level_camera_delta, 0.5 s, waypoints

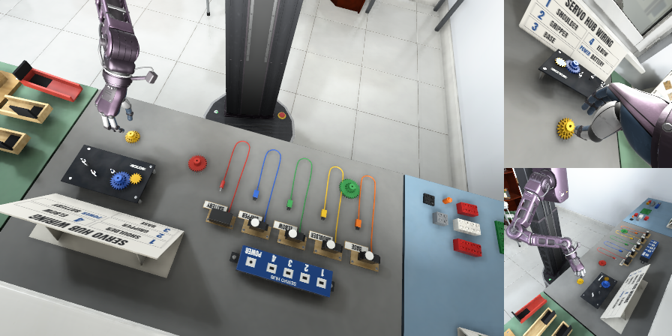R -298 625 413, 0 100 -1, -49 0 -87, 28, tips 13 19 105, 20 60 106, 5 59 106, -8 34 55, -17 33 50. Base. Camera 705, 8 90 42, 100 -9 0

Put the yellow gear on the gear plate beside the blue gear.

R497555503501502500499t500499500r500500500l499500499 B500500500
